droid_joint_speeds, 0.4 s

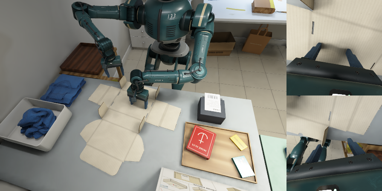R joints 113 49 -118 117 99 -72 33, 401 -196 98, 1 4 -100, 49 -87 -3, 83. L joints 67 11 -74 79 60 -94 64, 509 10 16, 12 0 -99, 2 -100 0, 81. Torso joints 353. Base. Camera 914 293 734, -52 -32 -79, -42 91 -9

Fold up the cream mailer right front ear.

[-0.03, -0.16, 0.08, -0.02, 0.01, -0.06, -1.40, 0.00, 0.00, 0.00, 0.00, 0.00, 0.00, -0.01, 0.00, 0.27, -0.003, 0.000, 0.000, 0.000]
